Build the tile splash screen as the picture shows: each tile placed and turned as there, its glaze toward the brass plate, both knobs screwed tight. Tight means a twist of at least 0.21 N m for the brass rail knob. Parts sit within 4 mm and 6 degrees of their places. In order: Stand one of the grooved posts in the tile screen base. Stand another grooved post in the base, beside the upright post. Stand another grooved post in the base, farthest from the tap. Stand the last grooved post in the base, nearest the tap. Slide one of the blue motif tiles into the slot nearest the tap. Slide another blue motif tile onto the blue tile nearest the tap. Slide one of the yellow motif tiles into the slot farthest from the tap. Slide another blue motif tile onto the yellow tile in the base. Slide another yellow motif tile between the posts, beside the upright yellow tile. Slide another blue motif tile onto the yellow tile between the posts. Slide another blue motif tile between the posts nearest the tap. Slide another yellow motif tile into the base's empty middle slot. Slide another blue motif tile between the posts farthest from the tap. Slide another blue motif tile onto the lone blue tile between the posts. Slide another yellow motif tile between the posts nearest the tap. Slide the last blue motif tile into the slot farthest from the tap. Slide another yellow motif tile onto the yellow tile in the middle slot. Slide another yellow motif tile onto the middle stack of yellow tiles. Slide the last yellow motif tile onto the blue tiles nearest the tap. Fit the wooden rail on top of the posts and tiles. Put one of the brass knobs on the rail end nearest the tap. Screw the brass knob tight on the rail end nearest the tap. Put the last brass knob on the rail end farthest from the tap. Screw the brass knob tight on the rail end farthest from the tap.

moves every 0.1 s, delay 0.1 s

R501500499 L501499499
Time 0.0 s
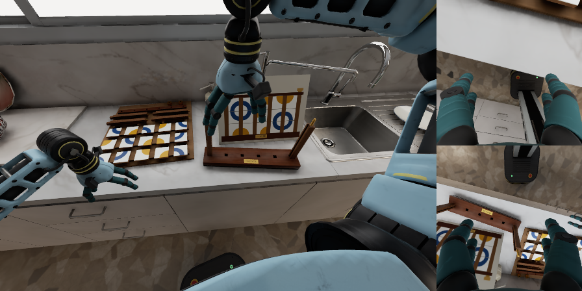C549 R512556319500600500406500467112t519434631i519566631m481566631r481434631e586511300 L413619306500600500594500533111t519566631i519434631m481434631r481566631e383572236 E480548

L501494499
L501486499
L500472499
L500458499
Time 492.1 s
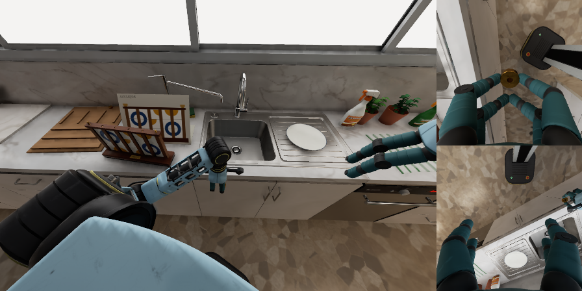C549 R579557278500600500415500553112t519434631i519566631m481566631r481434631e610511208 L503642320500600500491500400022t519520631i519481630m481494626r481506627e438614290 E532549

hold
hold
hold
hold
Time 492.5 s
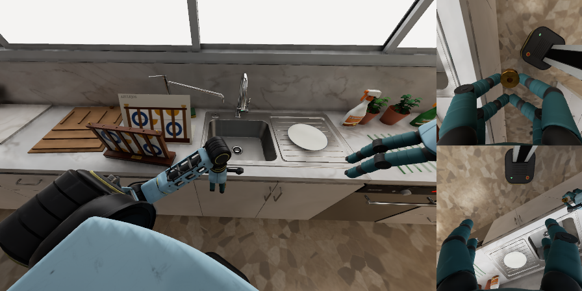C549 R579557278500600500415500553112t519434631i519566631m481566631r481434631e610511208 L503642320500600500491500400022t519520631i519481630m481494626r481506627e437614290 E532549

hold
hold
hold
L487497503500495498500e485494503
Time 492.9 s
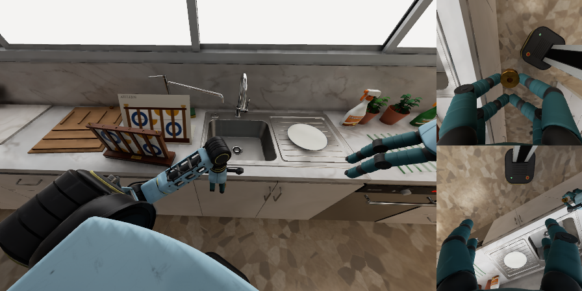C549 R579557278500600500415500553112t519434631i519566631m481566631r481434631e609511208 L502642320500600500491500400022t519520631i519481630m481494626r481506627e437614290 E532549

L474494507500489496500e467486505
L456492511500480493500e442474502
L442491513499473490500e425461494
L430489516497466487500e420455477
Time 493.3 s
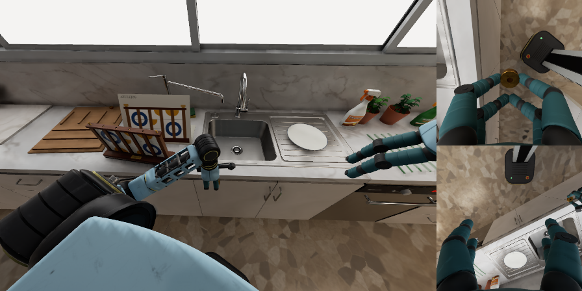C549 R579557278500600500415500553112t519434631i519566631m481566631r481434631e609511208 L494641322505600500504500400022t519520631i519481630m481494626r481506627e428610290 E532549

L422485519495461485500e433463457
L418480526493456486500
L418476532492453489500
L422471538490451494500e485490480
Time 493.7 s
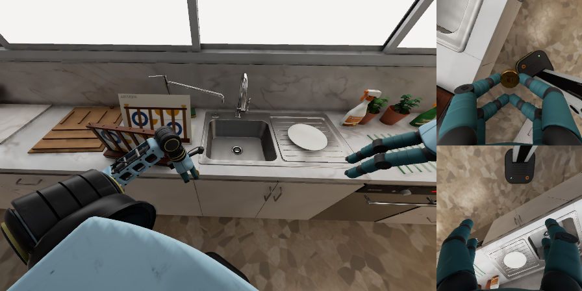C549 R579557278500600500415500553112t519434631i519566631m481566631r481434631e610511208 L471636329521598500545490411022t519520631i519481630m481494626r481506627e407599280 E532549

L428466543488449498500e482477505
L436460550487448502500e477460529
L443455555487446506500e480453543
L452452556489446511500e483444551
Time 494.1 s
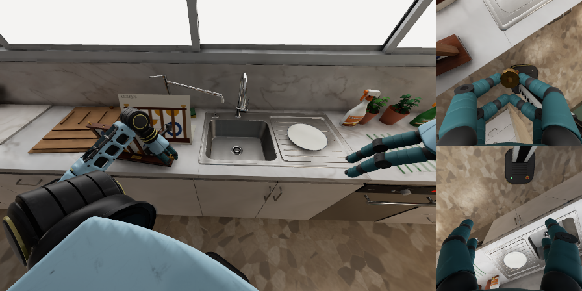C549 R579557278500600500415500553112t519434631i519566631m481566631r481434631e609511209 L449626344524597500584479450022t519520631i519481630m481494626r481506627e401593277 E532549

L462453553490447514500e490441552
L472460545493452515500i501518493e496444547
L481469536495459514500i501518493
L487484525498468512500i501518493
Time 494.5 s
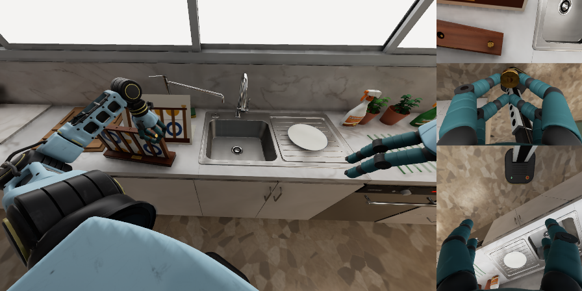C549 R579557278500600500415500553112t519434631i519566631m481566631r481434631e610511208 L437612360511599498599489504022t519520631i519481630m481494626r481506627e397576292 E532549

L492496516499476509500i501518493
L495502508500485505500i501518493
Li502518493
Lt499488496i502518493
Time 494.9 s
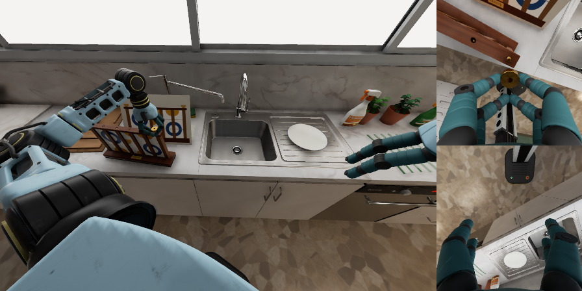C549 R579557278500600500415500553112t519434631i519566631m481566631r481434631e610511208 L434610366502600498595498530022t519520631i519481630m481494626r481506627e397566299 E532549

Li502518493
Li502518493
Li502518493
Li502518493
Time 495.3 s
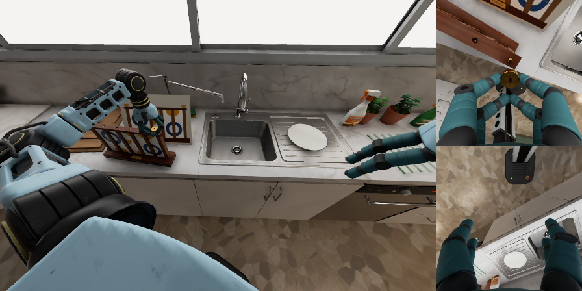C549 R579557278500600500415500553112t519434631i519566631m481566631r481434631e610511208 L434611366502600498595498531022t518520631i519481630m481494626r481506627e398566299 E532549

Li502518493
Li502518493
Li501518493
Li501518493
Li501518493
Li501518493
Li501518493
L501498497i501518493
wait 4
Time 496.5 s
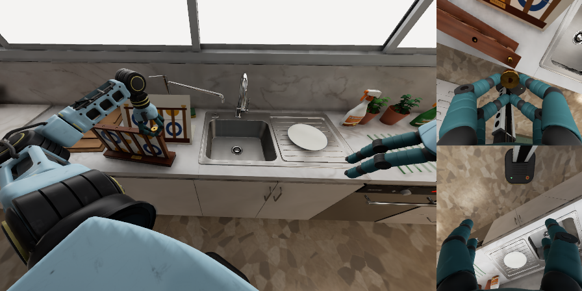C549 R579557278500600500415500553112t519434631i519566631m481566631r481434631e610511208 L434611366502600498595498531022t518520631i519481630m481494626r481506627e397567299 E532549

L500499499
L499499501
L499500503
L498500504501500500500
L498500505
L498500505
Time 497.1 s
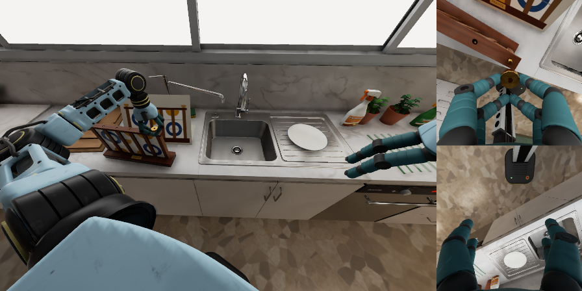C549 R579557278500600500415500553112t519434631i519566631m481566631r481434631e610511208 L433611367502600498595498531022t518520631i519481630m481494626r481506627e398566300 E532549

L499500505
L499501505
L499501505501500500500
L498500505
